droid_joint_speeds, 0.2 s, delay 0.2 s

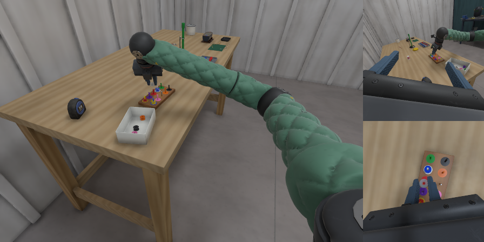R joints 68 44 -57 104 -131 105 75, 866 -292 78, 41 -24 -88, -51 -86 0, 20. L joints 50 33 -15 103 -74 66 -55, 818 184 308, 24 -97 -7, -90 -19 -40, 110. Torso joints 534. Camera 139 -41 456, 69 -38 -62, -48 -88 0

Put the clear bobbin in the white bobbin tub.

[0.15, 0.10, -0.26, 0.45, 0.24, 0.01, 0.31, 1.00, 0.00, 0.00, 0.00, 0.00, 0.00, 0.00, 0.00, 0.00, 0.001]
